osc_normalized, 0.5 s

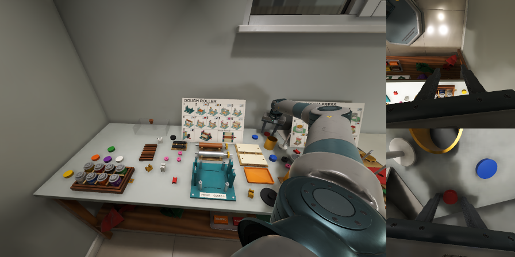R 413 -947 22, 8 -24 -97, 94 34 -1, 58. L 436 405 269, 23 -13 -97, 50 87 0, 58. Base. Head -36 36. Camera 124 -53 611, 65 -47 -59, -59 -81 0

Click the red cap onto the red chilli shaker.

[0.008, 0.008, -0.008, 0.000, 0.000, 0.000, 0.09, 0.000, 0.000, 0.000, 0.000, 0.000, 0.000, 0.10, 0.000, 0.000, 0.000, 0.000, 0.000]
